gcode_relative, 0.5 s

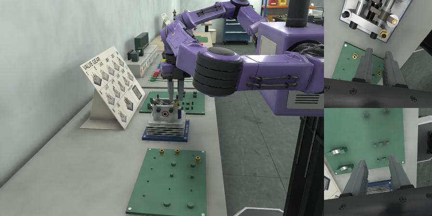R 406 -277 174, 0 -1 -100, -100 4 0, 40. L 434 61 163, 0 0 -100, -97 -26 0, 22. Base. Camera 379 941 496, 11 -91 -39, -99 -11 -3

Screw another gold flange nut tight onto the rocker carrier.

T2 G91 G1 X-3.0 Y35.5 Z-28.0 A-0.4 B-0.1 C51.2 S22.4
